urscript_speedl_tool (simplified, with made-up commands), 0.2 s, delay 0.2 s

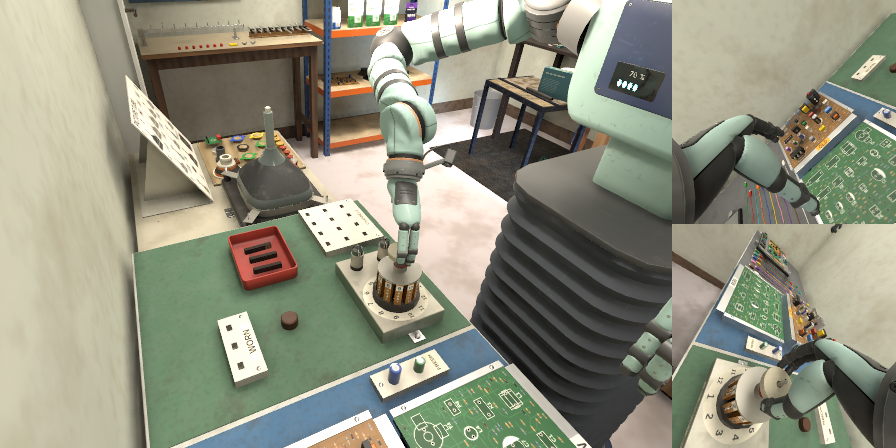R 121 423 510, 0 100 0, -11 0 -99, 42, tips 13 12 104, 20 66 105, 5 67 105. L 263 245 187, 0 100 0, 90 0 43, 81, tips 13 10 103, 18 -89 104, 3 -90 105. Base. Camera 562, 1 59 81, 100 -2 0

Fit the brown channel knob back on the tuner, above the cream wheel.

right: speedl(in_tool([-0.001, -0.001, -0.040, 0.00, 0.00, 0.00]), a=5)
right: rq_move(95)
right: set_thumb([0.000, -0.015, 0.000])
right: set_index([0.000, 0.007, 0.000])
right: set_middle([0.000, 0.015, 0.000])
left: speedl(in_tool([0.000, 0.000, 0.000, 0.00, 0.00, 0.00]), a=5)
left: rq_move(0)
left: set_thumb([0.000, 0.000, 0.000])
left: set_index([0.000, 0.000, 0.000])
left: set_middle([0.000, 0.000, 0.000])
set_base([0.000, 0.000, 0.00])
